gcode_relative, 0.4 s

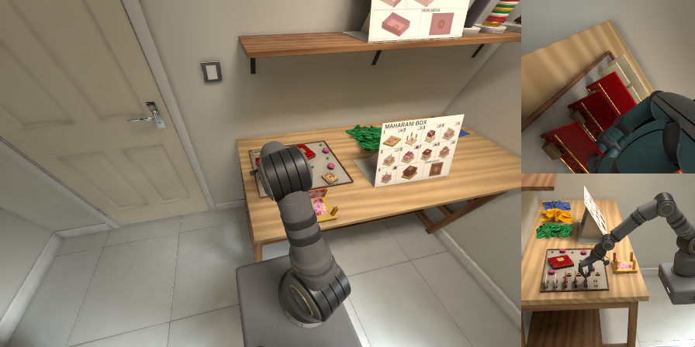R 565 -19 57, -1 -17 -99, 100 -4 0, 0, tips 12 31 104, 17 43 105, 4 44 105. Base. Camera 16 141 681, 65 -15 -75, -23 -97 0

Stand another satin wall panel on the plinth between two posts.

G91 G1 X-19.8 Y-12.0 Z37.6 A-0.1 B0.0 C-8.2 S0.0
